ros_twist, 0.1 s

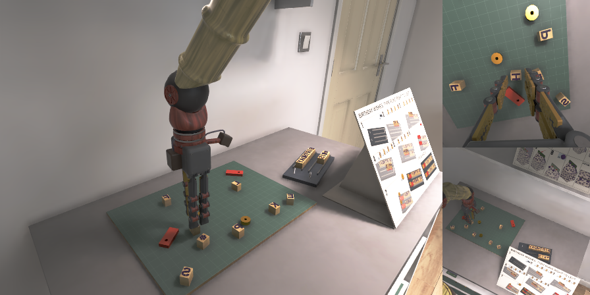R 673 6 65, 0 0 -100, -94 35 0, 34. Base. Camera 307 345 445, 59 -70 -40, -77 -64 -1

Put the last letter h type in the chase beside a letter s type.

twist: {linear: {x: 0.000, y: -0.001, z: -0.069}, angular: {x: 0.00, y: 0.00, z: 0.00}}
gripper: {position: 0.034}
cmd_vel: {linear: {x: 0.000, y: 0.000}, angular: {z: 0.00}}
